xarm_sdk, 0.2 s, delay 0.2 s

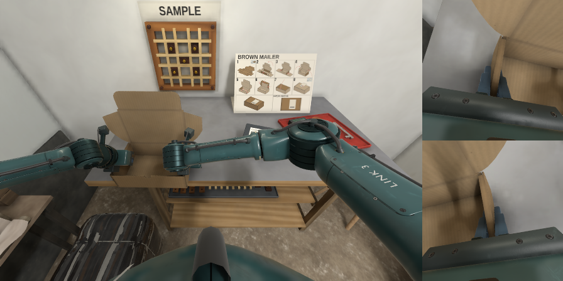R 513 84 878, 60 -2 -80, -3 -100 0, 9. L 524 313 878, 60 -1 -80, -2 -100 0, 9. Base. Head 0 42. Camera 112 0 1349, 74 0 -67, 0 -100 0
right.set_servo_cartesian([513.3, 83.6, 878.2, 179.7, -37.1, -1.3])
right.set_gripper_position(71)
left.set_servo_cartesian([524.0, 313.5, 878.3, -179.7, -36.9, -1.2])
left.set_gripper_position(69)
base.move(0.0, 0.0, 0.0)
head.move(0.0, 42.1)

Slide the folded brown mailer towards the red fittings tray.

right.set_servo_cartesian([516.7, 77.6, 886.1, 179.6, -37.5, -1.4])
right.set_gripper_position(0)
left.set_servo_cartesian([526.1, 304.9, 885.8, -179.6, -36.9, -1.7])
left.set_gripper_position(0)
base.move(0.1, 0.0, 0.0)
